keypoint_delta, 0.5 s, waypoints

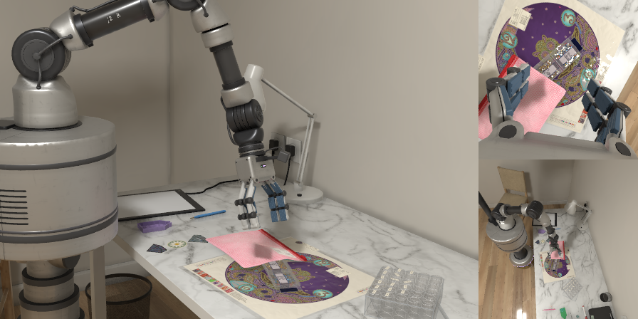R 74 505 1417, 21 93 -29, -67 -7 -74, 98. Camera 631, 1 24 97, 100 -2 0

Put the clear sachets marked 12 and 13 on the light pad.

R547541506511462375457471484
